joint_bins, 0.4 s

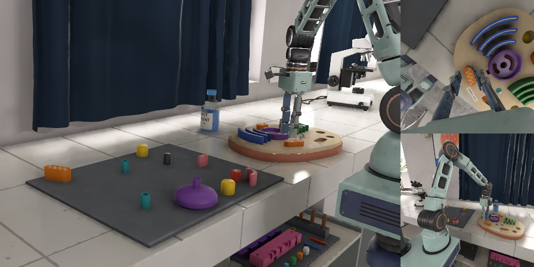R joints -2 21 -34 113 16 50 -101, 416 -193 97, 1 0 -100, 87 -49 0, 37. Torso joints 437. Base. Camera -204 952 400, 63 -73 -25, -75 -66 5

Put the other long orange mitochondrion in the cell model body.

97 123 140 125 136 129 184 74 128 128 128 128
